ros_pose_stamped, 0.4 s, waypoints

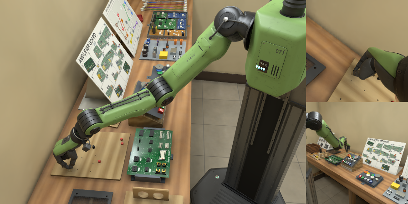R 635 -446 34, 4 3 -100, 67 -75 0, 0, tips 15 41 123, 17 53 124, 7 45 63, -10 42 56. Base. Camera 926 244 894, -57 -52 -64, -66 75 -2
pose: {position: {x: 0.6347, y: -0.4459, z: 0.0342}, orientation: {x: -0.934, y: -0.357, z: -0.023, w: 0.010}}
gripper: {position: 0.0000}
thumb: {thumb_x: 0.0150, thumb_y: 0.0406, thumb_z: 0.1233}
index: {index_x: 0.0166, index_y: 0.0529, index_z: 0.1244}
middle: {middle_x: 0.0065, middle_y: 0.0448, middle_z: 0.0629}
ring: {ring_x: -0.0100, ring_y: 0.0421, ring_z: 0.0563}
base: {forward: 0.0000, left: 0.0000, turn_left: 0.000}

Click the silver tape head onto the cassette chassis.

pose: {position: {x: 0.6346, y: -0.4461, z: 0.0455}, orientation: {x: -0.935, y: -0.353, z: -0.023, w: 0.010}}
thumb: {thumb_x: 0.0159, thumb_y: 0.0482, thumb_z: 0.1204}
index: {index_x: 0.0181, index_y: 0.0457, index_z: 0.1216}
middle: {middle_x: 0.0065, middle_y: 0.0448, middle_z: 0.0634}
ring: {ring_x: -0.0100, ring_y: 0.0422, ring_z: 0.0562}
base: {forward: -0.0002, left: 0.0000, turn_left: 0.000}
